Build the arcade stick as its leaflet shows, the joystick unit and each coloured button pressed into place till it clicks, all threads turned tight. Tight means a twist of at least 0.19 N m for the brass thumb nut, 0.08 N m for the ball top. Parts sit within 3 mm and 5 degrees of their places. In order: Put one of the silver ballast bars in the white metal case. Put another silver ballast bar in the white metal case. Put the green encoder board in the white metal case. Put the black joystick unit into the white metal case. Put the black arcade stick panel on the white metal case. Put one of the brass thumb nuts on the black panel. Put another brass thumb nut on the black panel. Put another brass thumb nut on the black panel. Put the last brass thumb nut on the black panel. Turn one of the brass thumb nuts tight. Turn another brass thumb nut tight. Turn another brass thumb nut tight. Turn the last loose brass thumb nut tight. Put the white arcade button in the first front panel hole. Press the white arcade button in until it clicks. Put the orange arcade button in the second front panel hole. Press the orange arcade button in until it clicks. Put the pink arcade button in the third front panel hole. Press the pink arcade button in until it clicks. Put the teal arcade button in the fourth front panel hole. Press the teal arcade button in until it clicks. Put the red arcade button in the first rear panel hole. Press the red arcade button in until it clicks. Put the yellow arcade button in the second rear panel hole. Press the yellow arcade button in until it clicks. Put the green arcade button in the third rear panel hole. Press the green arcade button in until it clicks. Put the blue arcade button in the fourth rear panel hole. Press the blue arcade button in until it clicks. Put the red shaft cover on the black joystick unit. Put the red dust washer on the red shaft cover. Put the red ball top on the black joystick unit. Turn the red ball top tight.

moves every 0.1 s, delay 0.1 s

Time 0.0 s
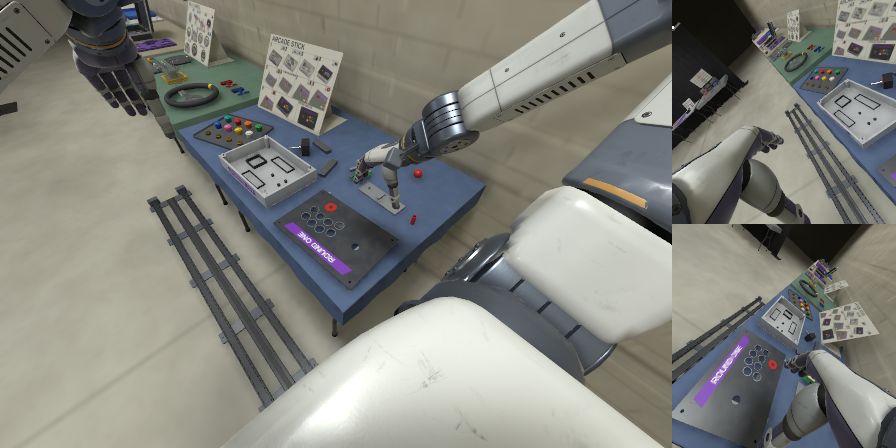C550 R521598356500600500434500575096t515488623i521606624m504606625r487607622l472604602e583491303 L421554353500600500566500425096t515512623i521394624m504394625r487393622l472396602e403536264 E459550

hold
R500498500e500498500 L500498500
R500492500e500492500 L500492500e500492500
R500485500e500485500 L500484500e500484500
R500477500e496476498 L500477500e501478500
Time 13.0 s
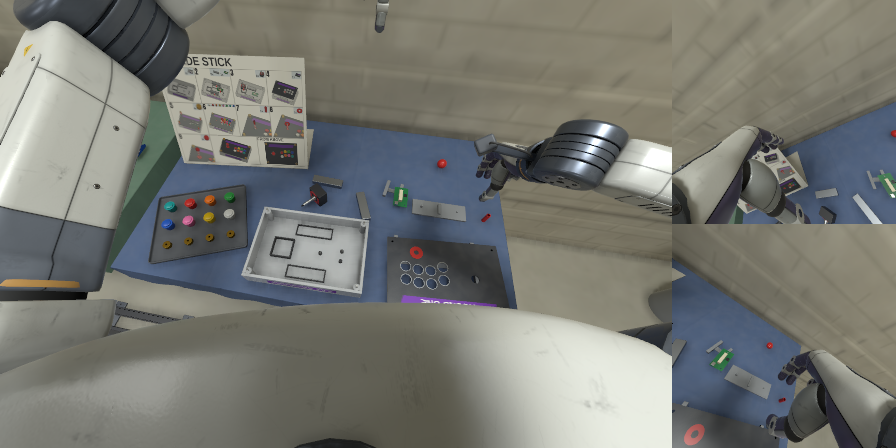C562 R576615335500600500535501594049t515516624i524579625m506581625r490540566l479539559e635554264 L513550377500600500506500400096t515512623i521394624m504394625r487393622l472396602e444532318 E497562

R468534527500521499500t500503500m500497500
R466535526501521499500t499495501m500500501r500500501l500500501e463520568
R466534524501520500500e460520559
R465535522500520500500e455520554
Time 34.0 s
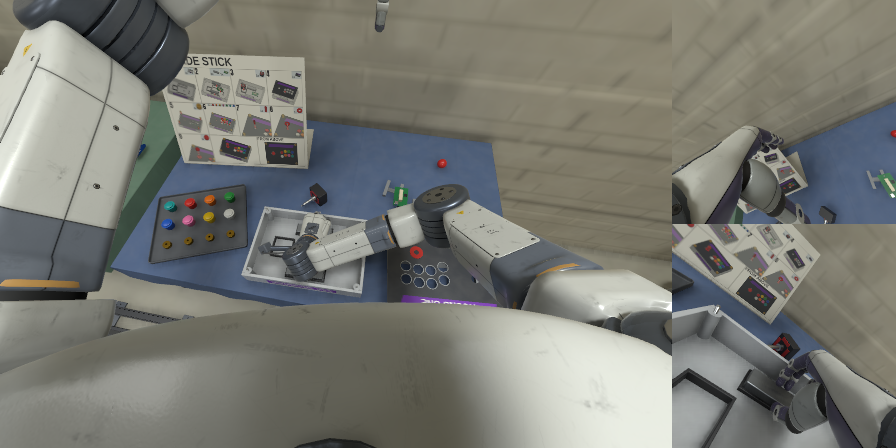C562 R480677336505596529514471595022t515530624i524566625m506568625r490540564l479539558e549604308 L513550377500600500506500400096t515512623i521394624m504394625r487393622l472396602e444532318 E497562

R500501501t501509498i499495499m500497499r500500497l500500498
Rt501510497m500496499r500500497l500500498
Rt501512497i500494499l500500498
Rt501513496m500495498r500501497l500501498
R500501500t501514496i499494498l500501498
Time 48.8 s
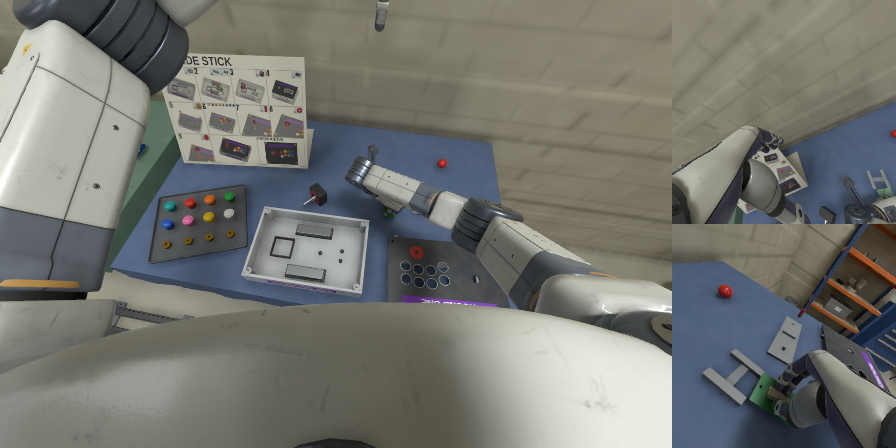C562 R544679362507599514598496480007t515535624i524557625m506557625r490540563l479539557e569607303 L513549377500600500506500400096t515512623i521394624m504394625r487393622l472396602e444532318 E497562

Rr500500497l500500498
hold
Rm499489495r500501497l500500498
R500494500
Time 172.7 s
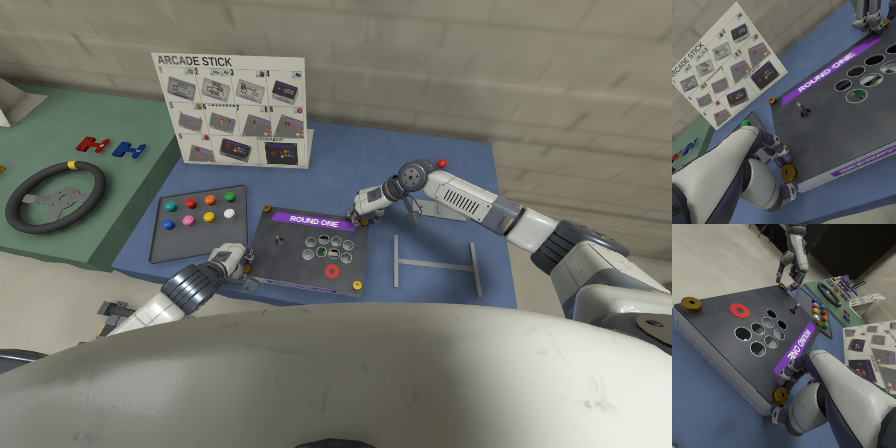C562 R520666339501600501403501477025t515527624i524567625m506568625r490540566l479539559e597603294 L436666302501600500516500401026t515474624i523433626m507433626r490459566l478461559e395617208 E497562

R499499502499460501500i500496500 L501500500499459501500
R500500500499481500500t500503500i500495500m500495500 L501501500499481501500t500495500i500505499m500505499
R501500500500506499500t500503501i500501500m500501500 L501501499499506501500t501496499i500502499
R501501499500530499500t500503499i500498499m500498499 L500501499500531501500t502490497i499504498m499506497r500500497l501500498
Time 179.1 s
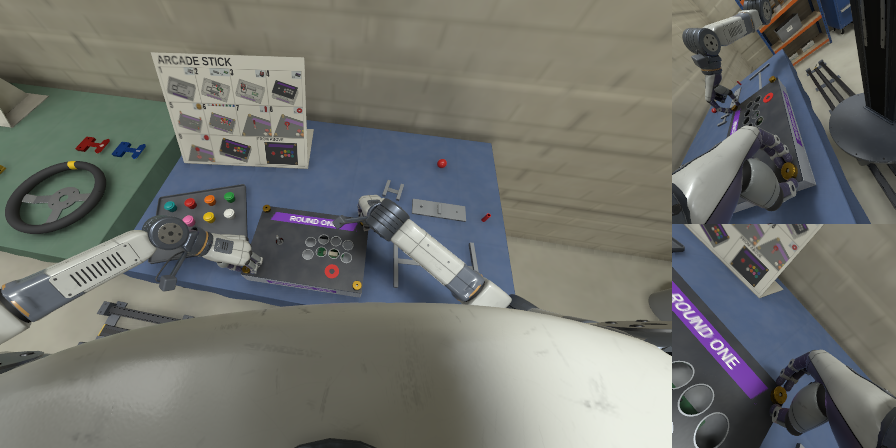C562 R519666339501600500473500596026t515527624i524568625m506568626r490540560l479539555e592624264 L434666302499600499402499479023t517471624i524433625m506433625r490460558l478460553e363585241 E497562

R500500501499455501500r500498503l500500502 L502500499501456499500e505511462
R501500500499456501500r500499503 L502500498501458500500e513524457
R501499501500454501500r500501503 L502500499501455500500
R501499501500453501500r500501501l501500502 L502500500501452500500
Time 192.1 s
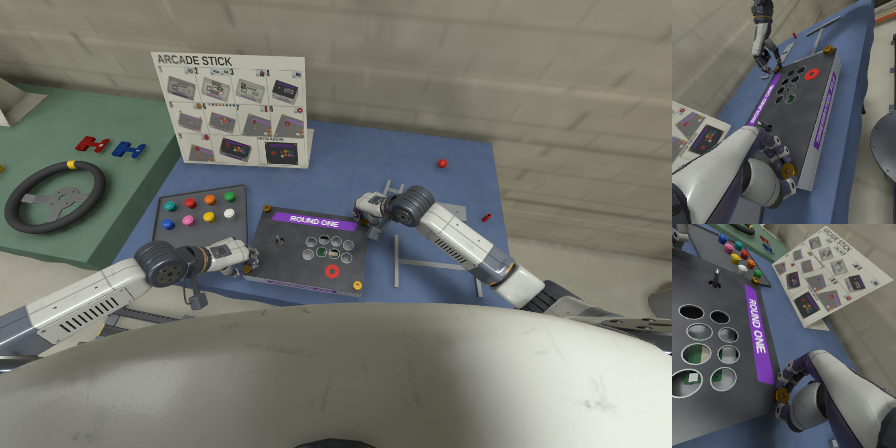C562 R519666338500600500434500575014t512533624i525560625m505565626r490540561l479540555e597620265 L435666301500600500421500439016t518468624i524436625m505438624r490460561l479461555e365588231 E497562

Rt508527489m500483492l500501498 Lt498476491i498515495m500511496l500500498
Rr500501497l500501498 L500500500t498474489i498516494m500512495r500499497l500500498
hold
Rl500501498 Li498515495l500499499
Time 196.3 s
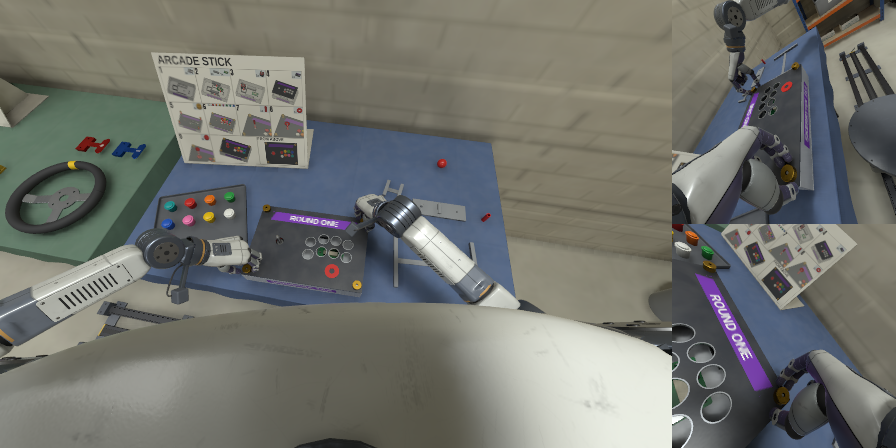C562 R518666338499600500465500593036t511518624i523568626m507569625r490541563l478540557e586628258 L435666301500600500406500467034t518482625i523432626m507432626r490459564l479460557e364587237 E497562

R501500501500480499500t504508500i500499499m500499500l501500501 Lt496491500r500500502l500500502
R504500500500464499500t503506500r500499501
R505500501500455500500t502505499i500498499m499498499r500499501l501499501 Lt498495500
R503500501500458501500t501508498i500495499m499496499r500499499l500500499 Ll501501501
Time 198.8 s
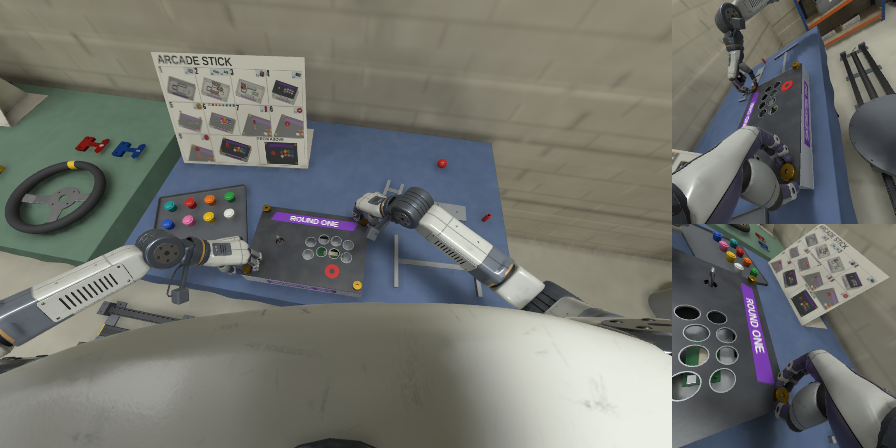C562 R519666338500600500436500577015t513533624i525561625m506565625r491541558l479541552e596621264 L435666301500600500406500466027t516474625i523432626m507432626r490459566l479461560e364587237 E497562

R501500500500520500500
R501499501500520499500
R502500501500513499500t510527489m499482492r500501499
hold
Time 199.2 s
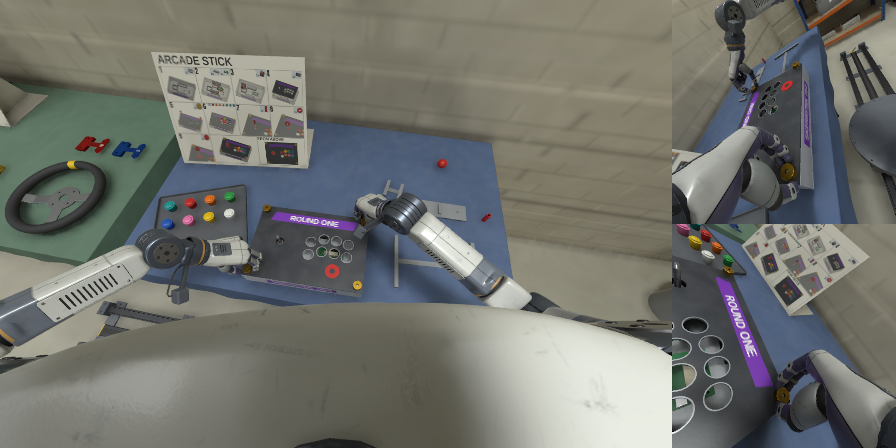C562 R519666338500600500458500591015t510534623i524560625m506566626r490542556l478542551e590626260 L435666301500600500406500466027t516474625i523432626m507432626r490459566l479461560e364587237 E497562

Rt513528488
hold
hold
R502500501500505499500
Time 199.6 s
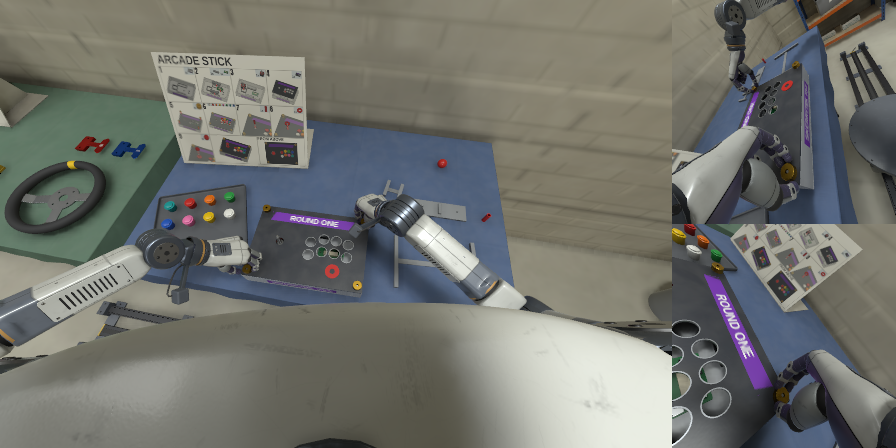C562 R519666338500600500459500591015t511533624i525561626m505566626r490543556l478542551e590626259 L435666301500600500406500466027t516474625i523432626m507432626r490459566l479461560e364587237 E497562

R501500501500513500500
R501500500500514500500
Rt513528488i496485494r500501500
Rt506526488i497486494
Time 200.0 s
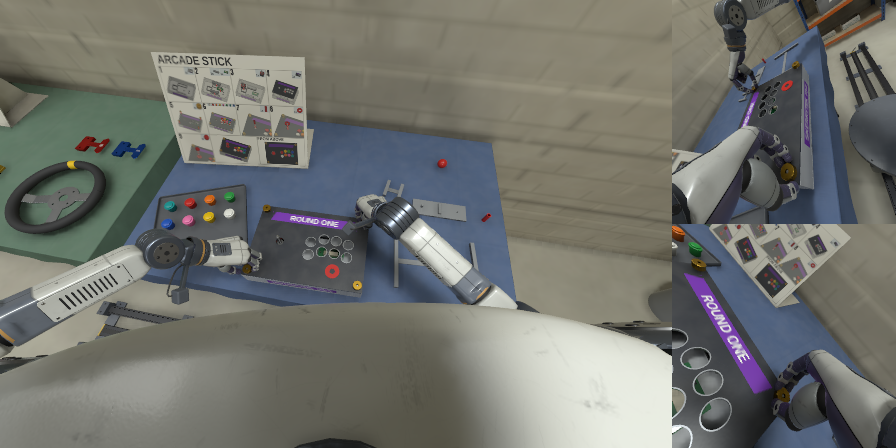C562 R518666338499600500472499596012t519536623i524559625m505566626r490543556l478542551e586628257 L435666301500600500406500466027t516474625i523432626m507432626r490459566l479461560e364587237 E497562

Rt498519491m500481491
Rt492508497m500486494
R501499499500500500500t492507497i498490496
Rt492509496i498488496m500485494
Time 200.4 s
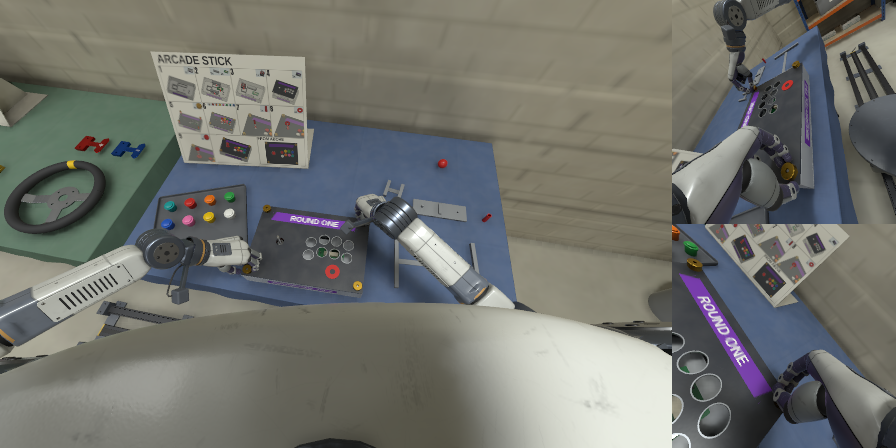C562 R518666338499600501473499596000t526551618i523557624m505563625r490543556l478542551e585629257 L435666301500600500406500466027t516474625i523432626m507432626r490459566l479461560e364587237 E497562

hold
R503500498t493510495i499488495m501485493
Rt493511495i498487495m501485493
Rt495509496i498489496m500486494
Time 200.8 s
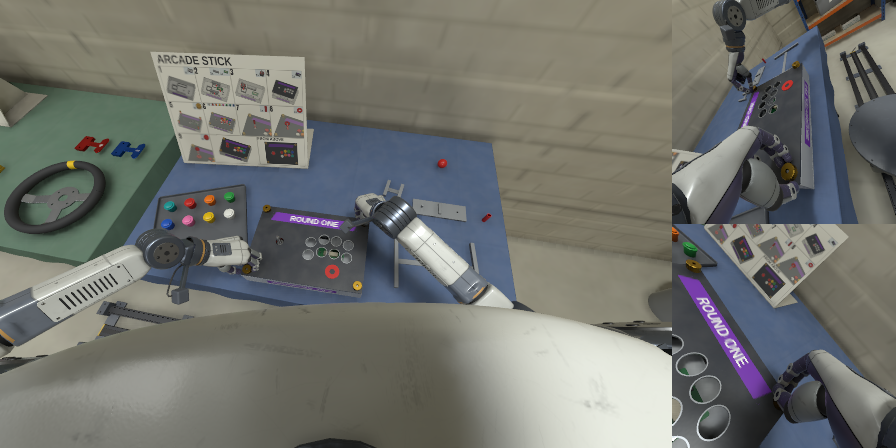C562 R518666339499600501473499596000t526551618i523555624m507561625r490543556l478542551e584629257 L435666301500600500406500466027t516474625i523432626m507432626r490459566l479461560e364587237 E497562

Rt493498500i499497498m499492496r500499502l501499502
Rt490482504i500508501m499501499r500498506l501499503
Rt489474505i501514502m500506500l500498505
Rt488470505i501514502m500506500l500499503
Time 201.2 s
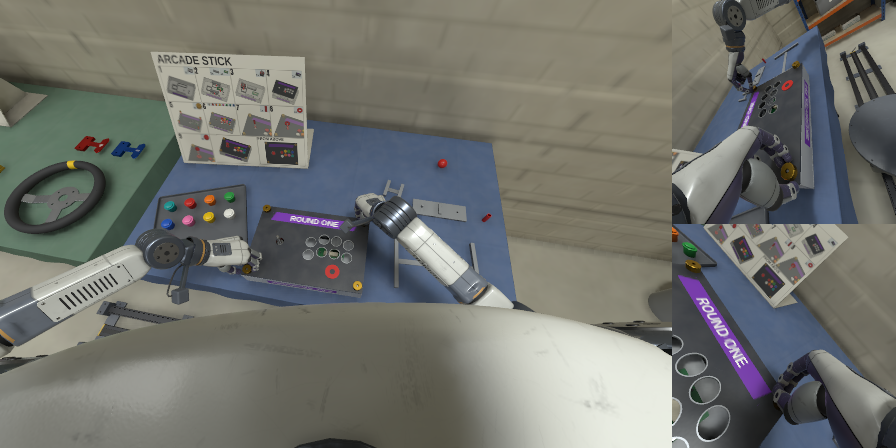C562 R517666339499600501473499596000t525548618i523559625m506563625r490542560l479541554e584629257 L435666301500600500406500466027t516474625i523432626m507432626r490459566l479461560e364587237 E497562

Rt487472505i501507501m500505500r500500502
Rt490482502m500502500r500500502l500500502
Rt499499501m501500500
R499501500500492499500t502506500m500499500r500500502
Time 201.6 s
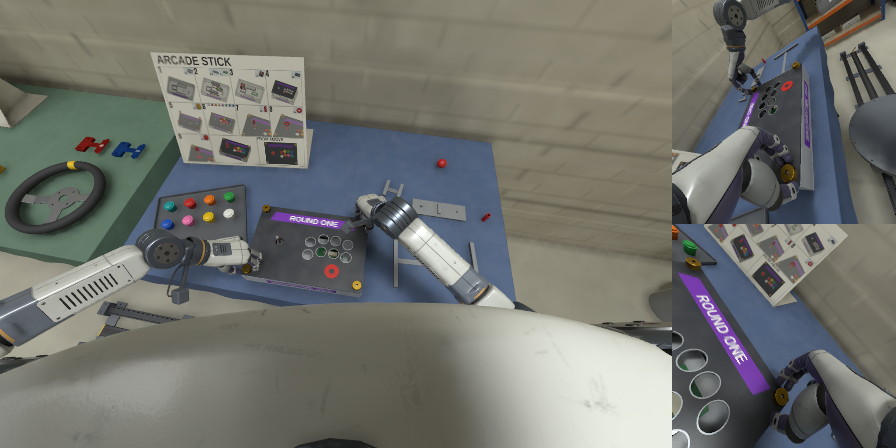C562 R518666338499600500473499596037t511517624i524569626m506568625r490541563l478540557e584629257 L435666301500600500406500466027t516474625i523432626m507432626r490459566l479461560e364587237 E497562

R502501499500474499500t504508500i500499499r500500502l500500502
R505501499500457499500t502505500
R505501500499449500500i500498499r500499501
R503500501499455501500r500499501l501499501
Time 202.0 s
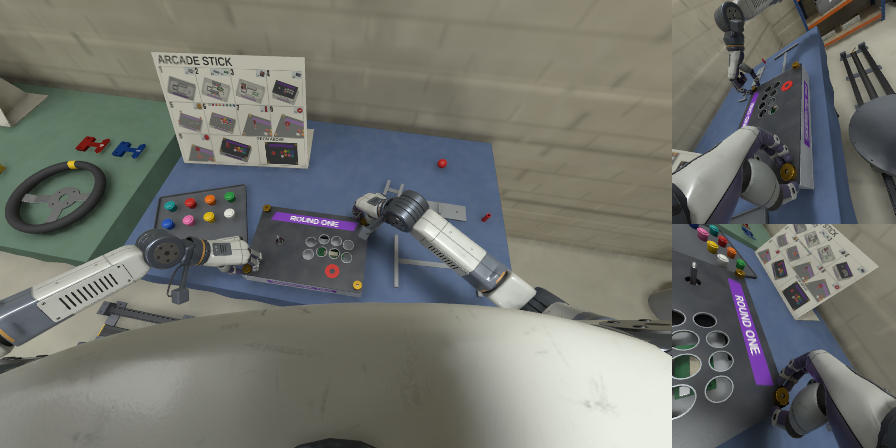C562 R519666338501600501437500578028t515525624i524568625m506568625r490541565l478540559e594623263 L435666301500600500406500466027t516474625i523432626m507432626r490459566l479461560e364587237 E497562

R501500501500474501500t500501501
hold
Rt500501500
hold
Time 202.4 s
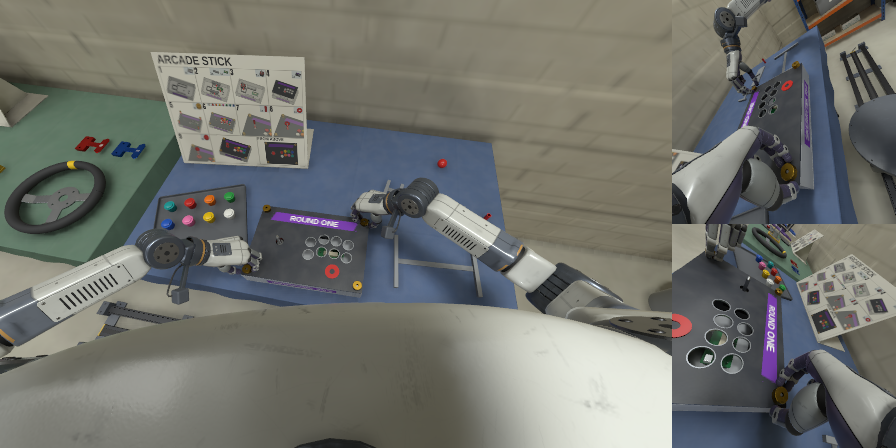C562 R519666338500600501416500554026t515526625i524567625m506567625r490540566l479539560e601615272 L435666301500600500406500466027t516474625i523432626m507432626r490459566l479461560e364587237 E497562

hold
Rt500504500i500497500m500497500
hold
Rt501509498i499496499m500496499r500500499l500501499
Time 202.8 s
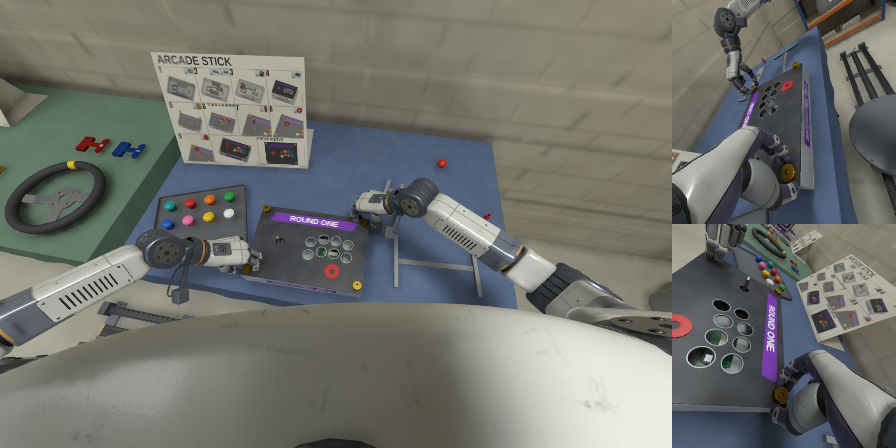C562 R519666338500600501416500554023t515528624i524566625m506566625r490540566l479539560e601615272 L435666301500600500406500466027t516474625i523432626m507432626r490459566l479461560e364587237 E497562

Rt502518494i498492498m500492497r500500497l500500497
Rt503527489i498488496m500487494l501500497
R500500500500513500500t503525490i498488496r500500497l501500497
R500500500500528500500t503525490i498486495m499485494r500500497l501501497
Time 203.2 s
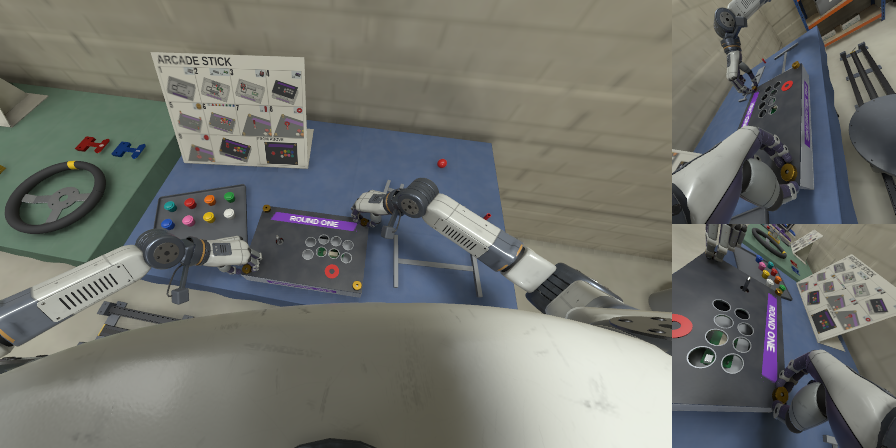C562 R519666338500600500419500559017t515533623i524564625m507565625r490540563l479539557e601615271 L435666301500600500406500466027t516474625i523432626m507432626r490459566l479461560e364587237 E497562

R500499500500526500500t503525490r500500497
R501499501500513500500i498488496r500500497l500500498
Rr500500497l500500498
hold
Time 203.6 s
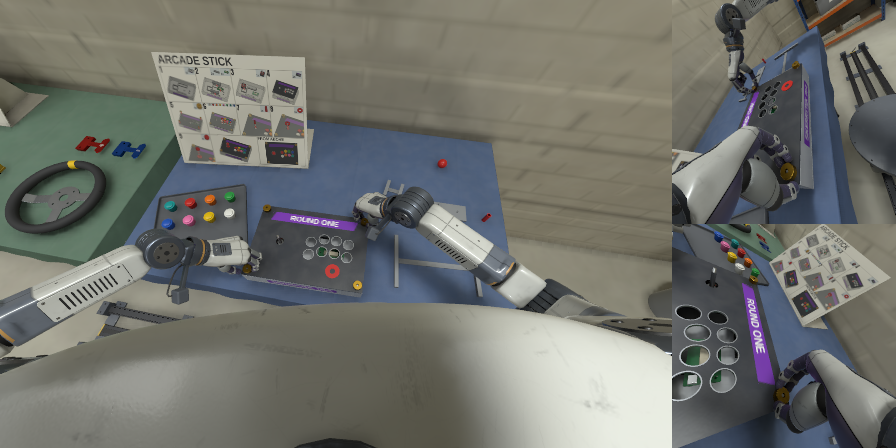C562 R519666338499600500435500576016t513533623i524562624m505566625r491540560l479540554e598620266 L435666301500600500406500466027t516474625i523432626m507432626r490459566l479461560e364587237 E497562

hold
R501500501500508499500r499501498l500501498
R501500501500517499500
R501500500500521500500
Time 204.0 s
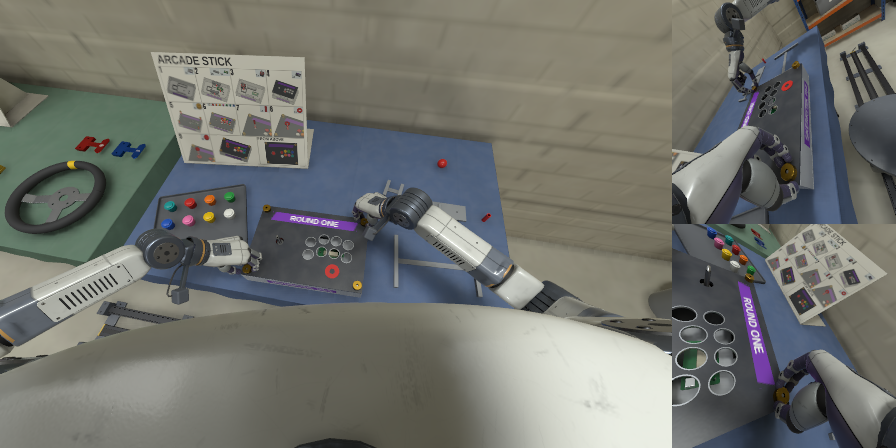C562 R519666338500600500443500582015t512533623i524562624m505565625r490541557l479541552e595622264 L435666301500600500406500466027t516474625i523432626m507432626r490459566l479461560e364587237 E497562

R501500501500520500500t508525490r500502499l500501499
R502499501500513499500
hold
hold
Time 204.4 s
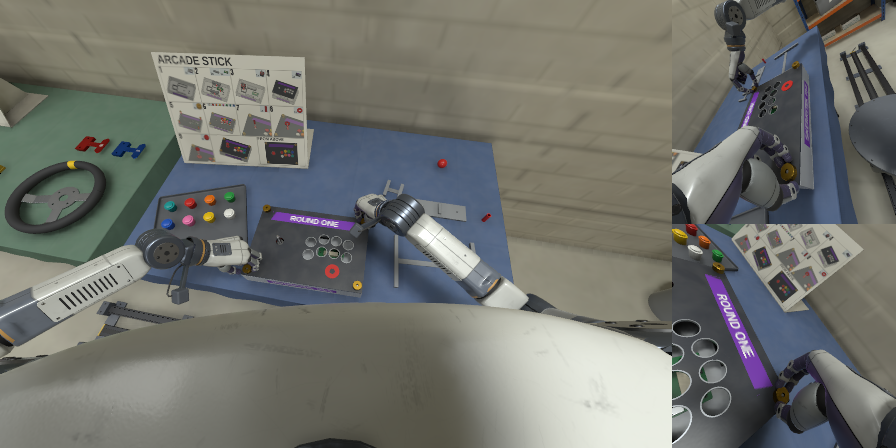C562 R519666338500600500459500591015t511533623i524562624m505565625r490542556l478542551e590626260 L435666301500600500406500466027t516474625i523432626m507432626r490459566l479461560e364587237 E497562

hold
R501500500500506500500t511525490m500484493r500501500
R501500500500512500500
R501500500500515500500
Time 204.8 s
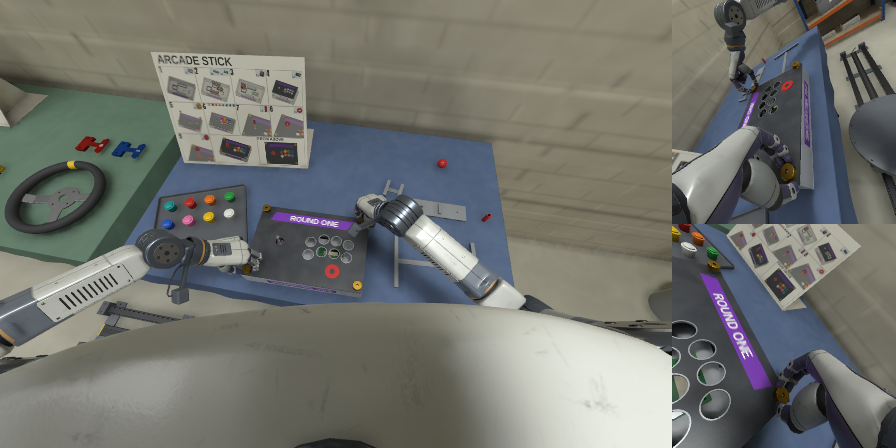C562 R519666338500600500464500593015t511533623i524562624m506565625r490543556l478542551e589626260 L435666301500600500406500466027t516474625i523432626m507432626r490459566l479461560e364587237 E497562

R501500500500515499500
R501500500500510499500t512526489
hold
Rt514526489
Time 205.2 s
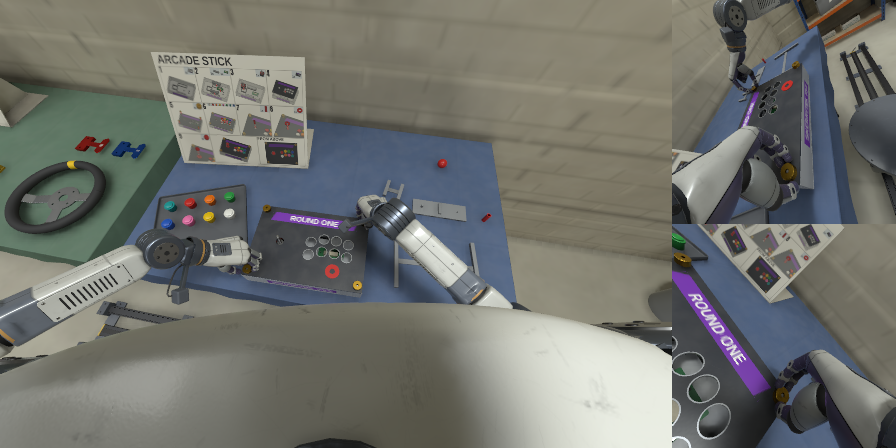C562 R519666338500600500479500598015t510533623i524562624m506566625r490543556l478542551e584629257 L435666301500600500406500466027t516474625i523432626m507432626r490459566l479461560e364587237 E497562

hold
hold
R501500500500508500500
R500500500500515500500t514526489i497487496
R500500500500513500500
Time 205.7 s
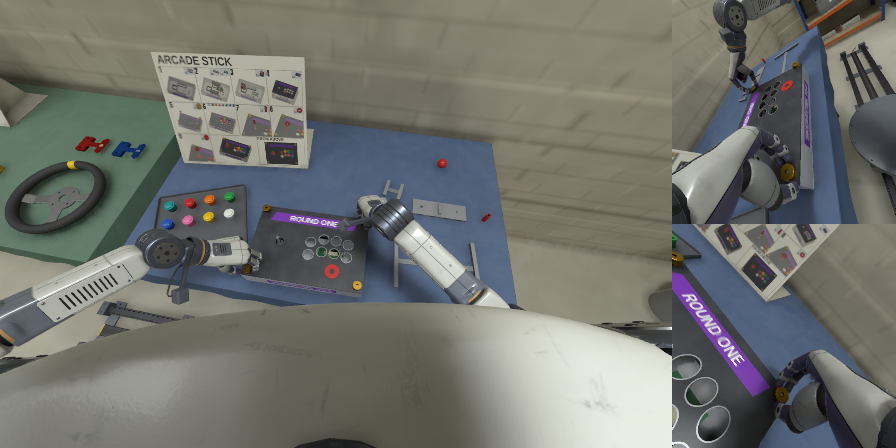C562 R518666338500600500488500599015t518534623i524562624m506565625r490543556l478542551e580631255 L435666301500600500406500466027t516474625i523432626m507432626r490459566l479461560e364587237 E497562

Rt506525490i497488496
Rt497517493m500483492
Rt491509496i498489496m500485494
Rt491508497
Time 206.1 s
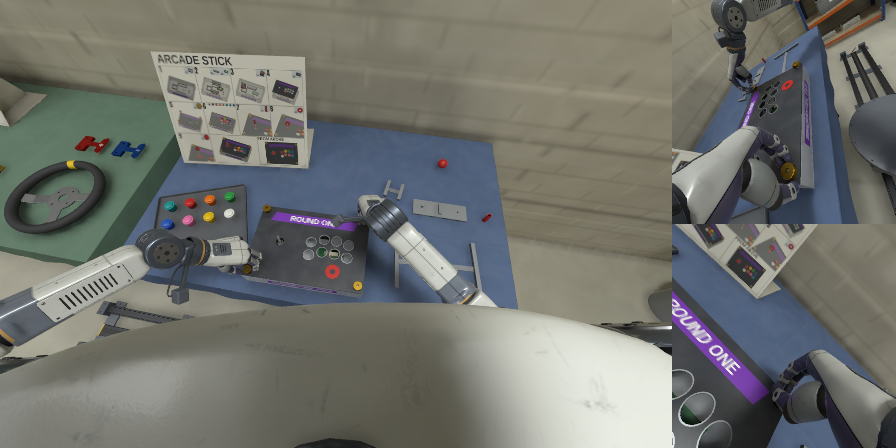C562 R518666339499600501494499600000t528551617i523559624m506563625r490543556l478542551e578631255 L435666301500600500406500466027t516474625i523432626m507432626r490459566l479461560e364587237 E497562

R501499499500500500500
Rt491509497i498488496m499484494
R502500498t492510496
Rt492511495i498488496m499484493
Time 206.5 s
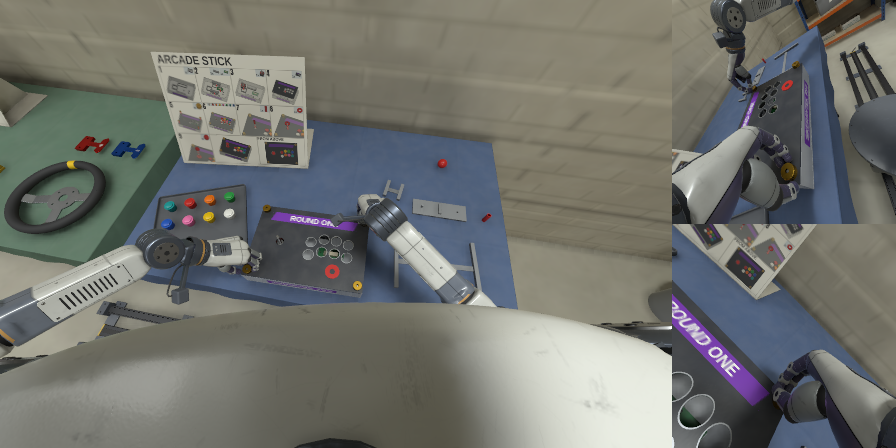C562 R518666339499600501494499600000t527551618i523558624m505561626r490543556l478542551e578632255 L435666301500600500406500466027t516474625i523432626m507432626r490459566l479461560e364587237 E497562

Rt493511494i498487495
Rt492506497i499490496m500487494r500499501l500500501
Rt492492503i500499499m501496497r500498504l501499503
Rt490478506i501508501m501504500r500498508l501498507
Rt489474506i500510501m501507500r500499505l500498504
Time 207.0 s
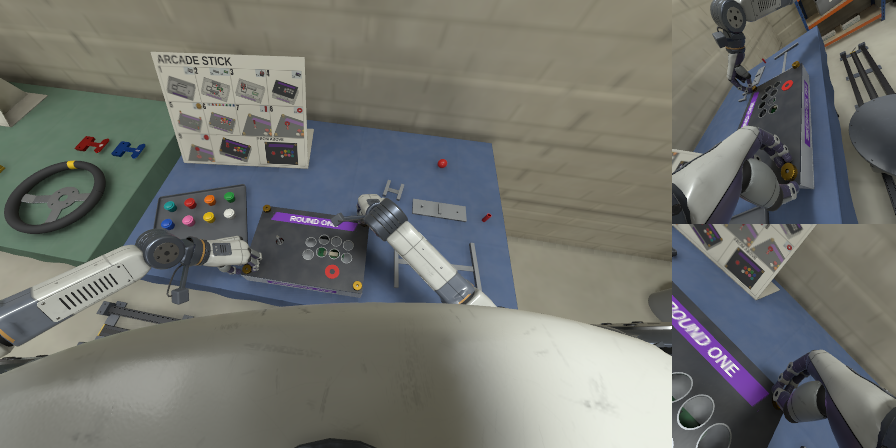C562 R518666339499600501494499600000t527549618i523560625m505562625r490541560l479540554e578632255 L435666301500600500406500466027t516474625i523432626m507432626r490459566l479461560e364587237 E497562

Rt487470506m501507500l500499502
Rt485473504m501504500r500500502l500500502
Rt487483502i500501500m501501500
Rt498500501
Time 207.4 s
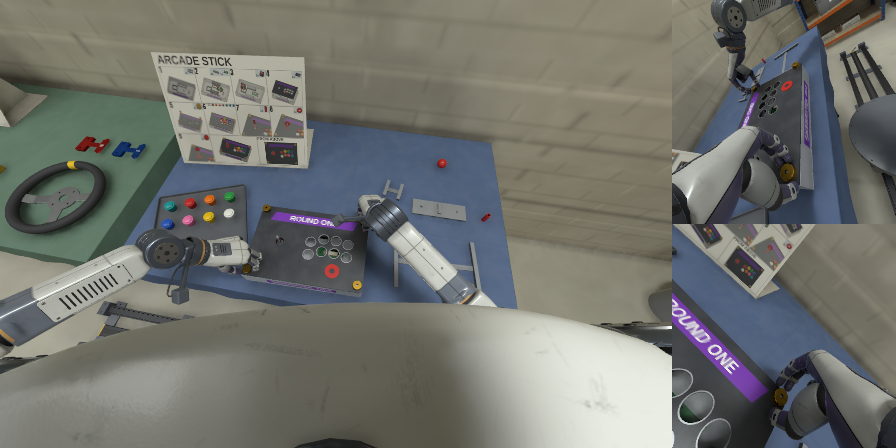C562 R518666339499600501494499600033t513520624i523568626m506568625r490541564l478539557e578632255 L435666301500600500406500466027t516474625i523432626m507432626r490459566l479461560e364587237 E497562

Rt503508500i500499500m500499500r500500502l500500502
hold
Rt503506499r500499501
hold
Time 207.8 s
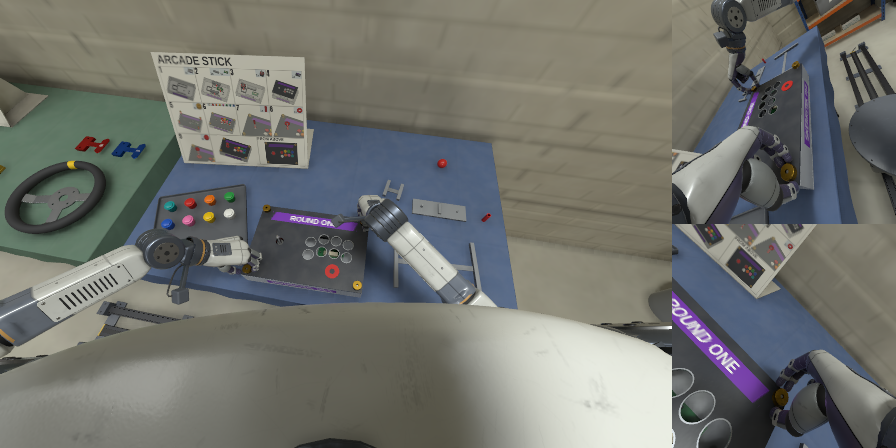C562 R518666339499600501494499600027t514525624i523567626m506567625r490541566l478539560e578631255 L435666301500600500406500466027t516474625i523432626m507432626r490459566l479461560e364587237 E497562

hold
R501490499499500499500t500497500i500503500m500503500 L500490500t499502500i500497500m500497500
R501479497499498499500t500496500i500504500m500504500 L500479502500498500500t499503500i500496500m500496500
R500471491500490499500 L502470511500491500500
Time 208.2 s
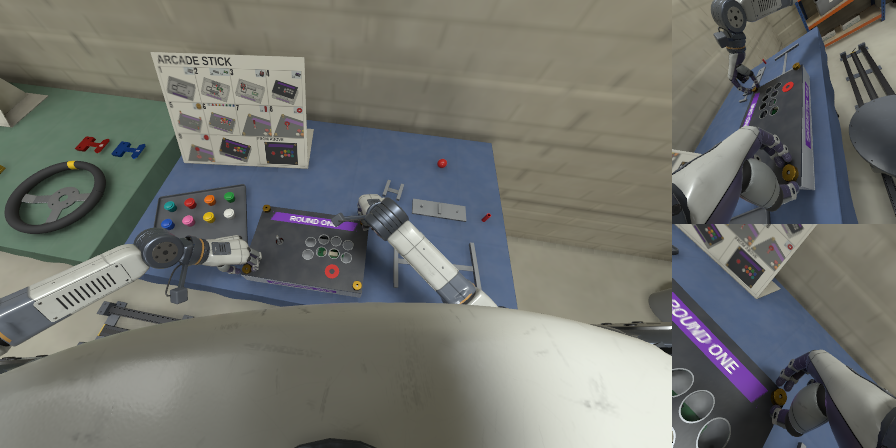C562 R519662338500600500493500600030t515524624i523569626m506570625r490540566l478539560e578631256 L435662301500600500406500466031t515476625i523430626m507430626r490459566l479461560e363585237 E497562

R498472483500480500500 L504470522500482500500
R497481478500472500500 L506480533500474500500
R497491475500468500500 L507492539500469500500
R496498474499467500500 L507500541500467500500
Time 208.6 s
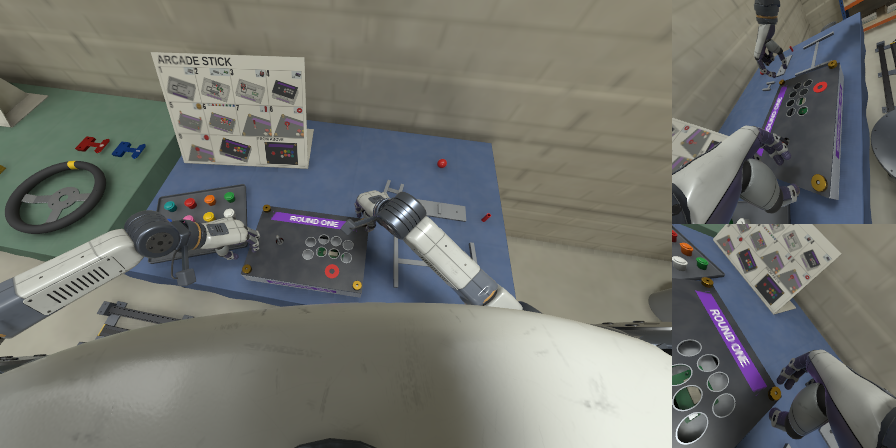C562 R518654332501600501465500594033t515523624i523571626m506571625r490540566l478539560e586628257 L437654311500600500419500442034t515477625i523428626m507428626r490459566l479461560e363585238 E497562

R496500474499466501500 L507501542500466500500
R496501473499466501500 L507501543500466500500
R497501474500466501500 L508501543500466500500
R496501474500466501500 L507502542500467501500
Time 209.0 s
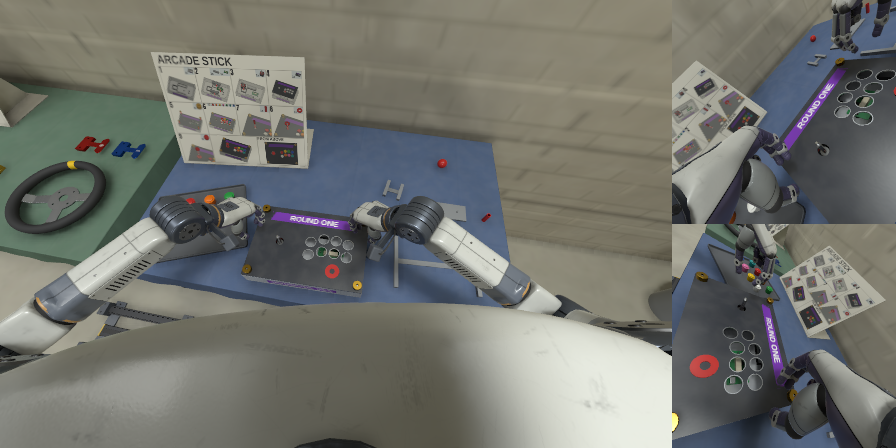C562 R516654320501600501422500563033t515523624i523571626m506571625r490540566l478539560e603618259 L440654330501600499459500409034t515477625i523428626m507428626r490459566l479461560e377606244 E497562

R496501474499466501500 L507502541501467501500
R496501474499466500500 L507502540501467501500
R496501474499466500500 L507503537500470501500
R496501474499466501500 L506509527500478501500
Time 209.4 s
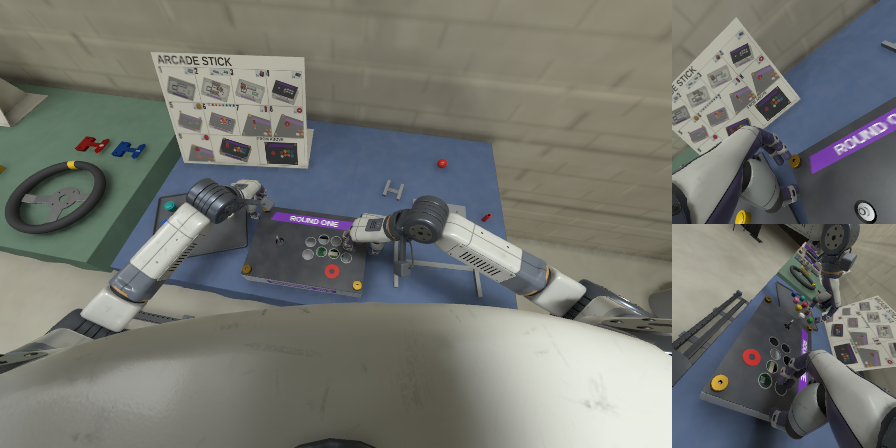C562 R515654310501600501404501526033t515523624i523571626m506571625r490540566l478539560e608613264 L442655344501600500498500400034t515477625i523428626m507428626r490459566l479461560e390617251 E497562

R496501474499466501500 L504514515500487501500
R496501473500466500500 L501512505
R495501473500467500500
R495501474499467500500
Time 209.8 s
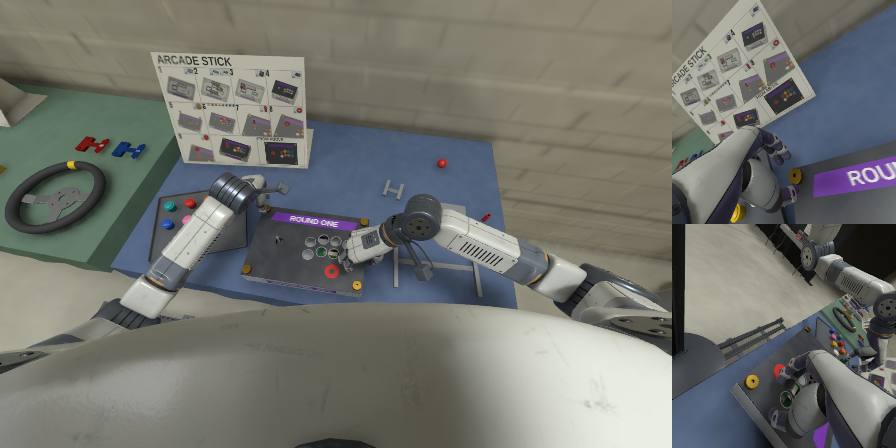C562 R513655299500600501402501479033t515523624i523571626m506571625r490540566l478539560e609609270 L443658350500600500514500401034t515477625i523428626m507428626r490459566l479461560e401623257 E497562

R496503476499469500500 L501500500
R498508482499476500500
R499512489499486500500
R499510496500494500500
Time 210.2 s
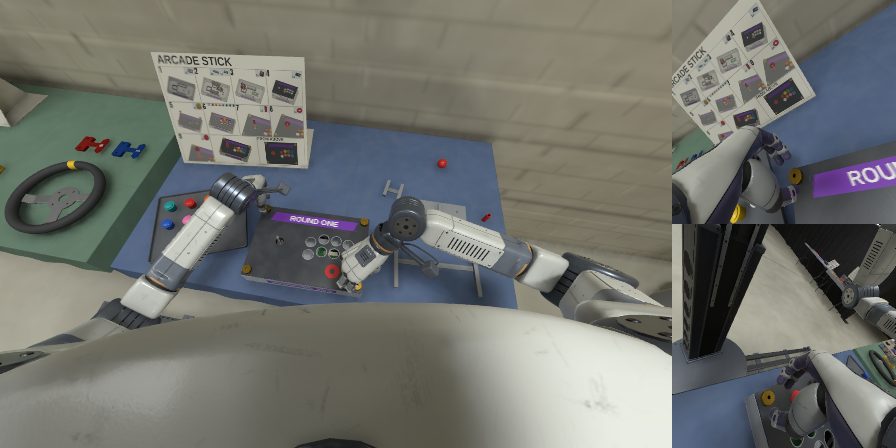C562 R512657291500600500417500444033t515523624i523571626m506571625r490540566l478539560e605609275 L443659350500600500514500401034t515477625i523428626m507428626r490459566l479461560e401623257 E497562

hold
hold
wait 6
L499500500
hold
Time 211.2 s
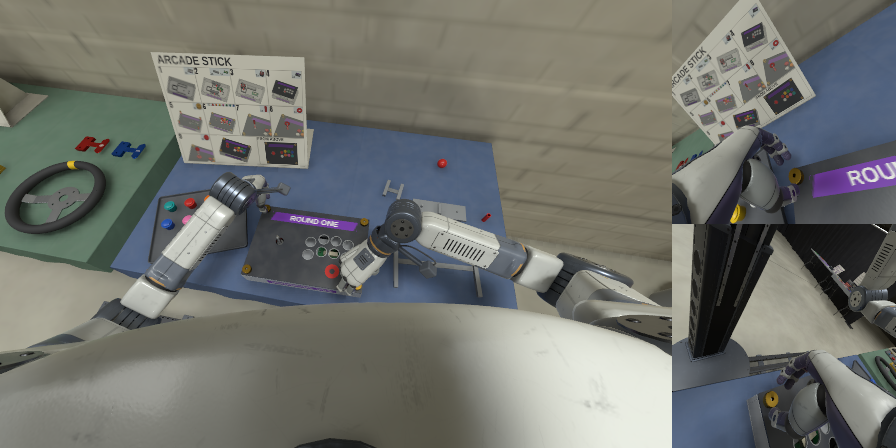C562 R512659290500600500419500442033t515523624i523571626m506571625r490540566l478539560e604610276 L443658350500600500514500401034t515477625i523428626m507428626r490459566l479461560e401623257 E497562

hold
hold
R501507499 L500507500
R501513499 L499513500
R501516499 L500517500
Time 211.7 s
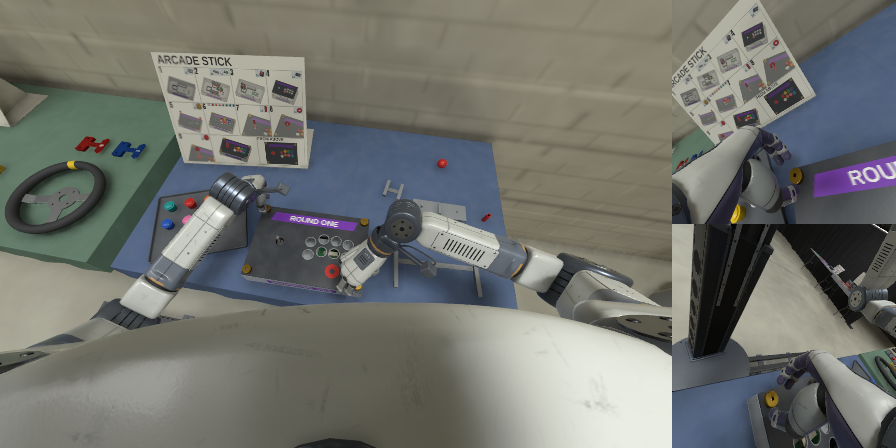C562 R512660290500600500419500442033t515523624i523571626m506571625r490540566l478539560e604611275 L443660350500600500514500401034t515477625i523428626m507428626r490459566l479461560e401623256 E497562

R500514500 L500515500
R500509500 L500509500
R500504500
L500500500
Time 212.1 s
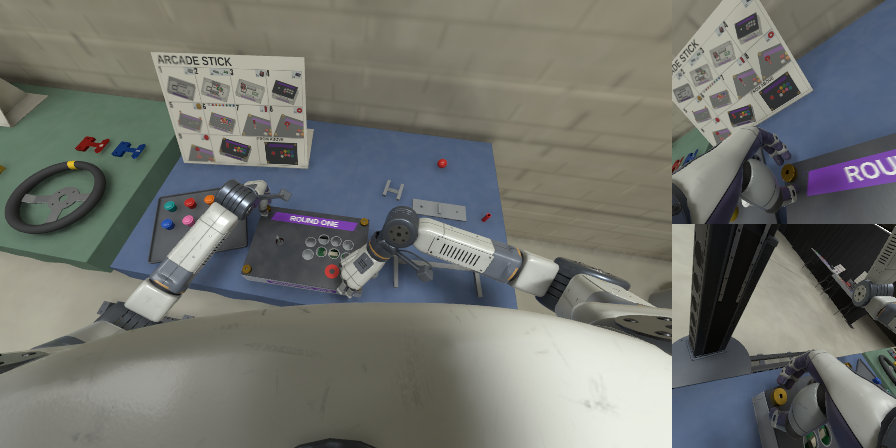C562 R512665290500600500419500442033t515523624i523571626m506571625r490540566l478539560e603612274 L443665350500600500514500401034t515477625i523428626m507428626r490459566l479461560e402624255 E497562

Rt500505500i500494500m500494500 Lt500492500i500507500m500507500
Rt500511500m500489500 Li500511500m500511500
Ri500494500m500493500 Li500506500m500506500
Rt500503500i500494500m500495500 Lt500497499i500503499m500503499
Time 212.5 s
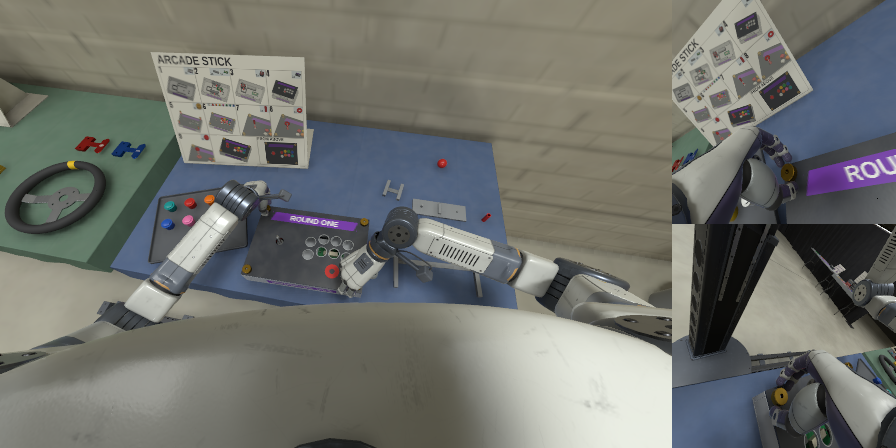C562 R512665290500600500419500442021t515529624i523566626m506565626r490540566l478539560e603612274 L443665350500600500514500401021t515471625i524436626m507435626r490459566l479461560e402624255 E497562

Rt501501499i500498499m500497498 Lt501492498i500503499m499503498r500500499l500500499
Rt501508497i500496498m500494497r500501498l501500498 Lt501486496i499506498m499506497r500500497l500500497
Rt502515495i499494497m500492496r500500497 Lt502482494i499508497m499508496
Rt501516495i499493498m499491497l501500497 Lm500508497r500500497l501500497
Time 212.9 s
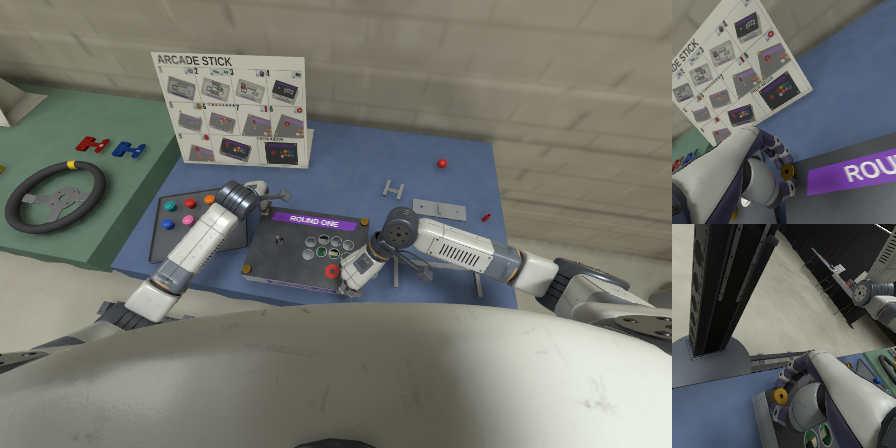C562 R512665290500600500419500442018t515530624i524563625m507564625r490540564l479539558e604612274 L443665350500600500514500401018t515469624i524437625m506436625r490460564l479461557e402624255 E497562

Rt500510498i499496500m499493498r500500497 Li499509498m500508497r500500497l501499497
Rr500500497l501500498 Lt501484495
Ri499496499r500500497l500500498 Lr500500497l500500498
Rr500500497l500500498 Lr500500497l500500498
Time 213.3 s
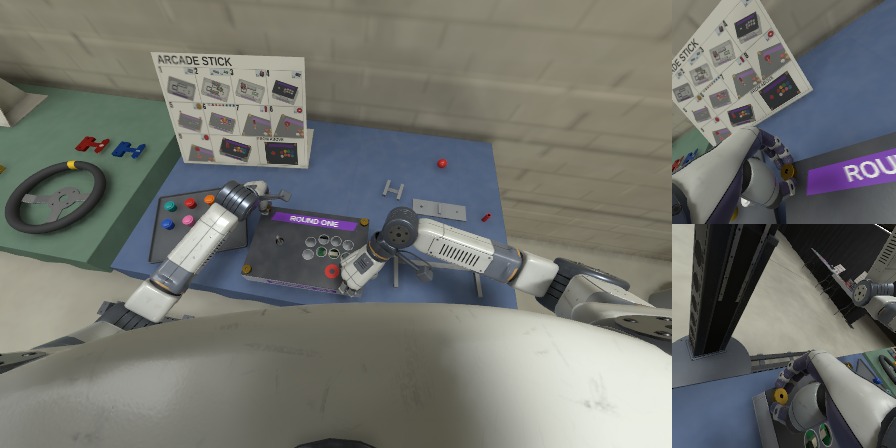C562 R512665290500600500419500442018t515530624i523563626m506564626r491540561l479539555e604612274 L443665350500600500514500401017t515469624i524437626m506437625r490460561l479460554e402624255 E497562

Lt500486496i498507498m500507498l500500498
Rt500510497r500501497l500501498 Lt500488497i499505498m500505498r500499497l500499498
hold
Li499506498l500499499
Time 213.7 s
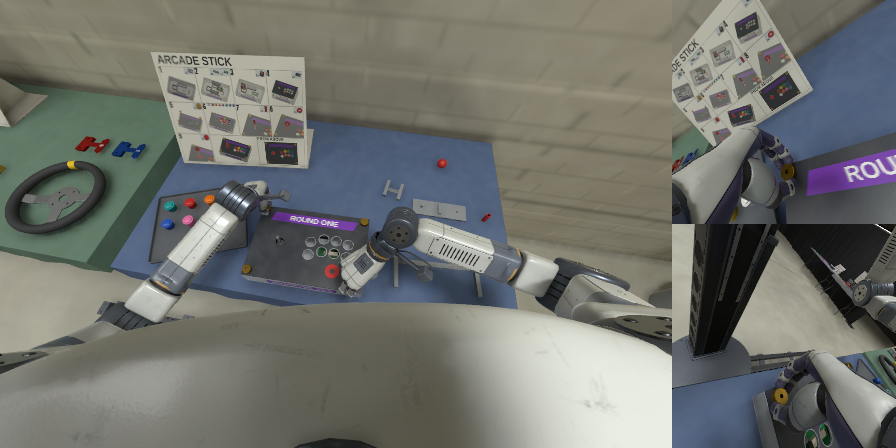C562 R512665290500600500419500442018t515530624i523563625m506564626r491540558l479540553e604612274 L443665350500600500514500401018t515470624i524437625m506437625r490459558l479460552e402624255 E497562

R501500501500506500500r499501499l500501498 L500500500500506500500r500499499l500499499
R501500501500516500500 L499500500500516500500
R500500500500530500500 L499500500500530500500
R500500499500544500500t501510497i499494498m500492497r500501499l500501499 L499500500500544500500r499499499
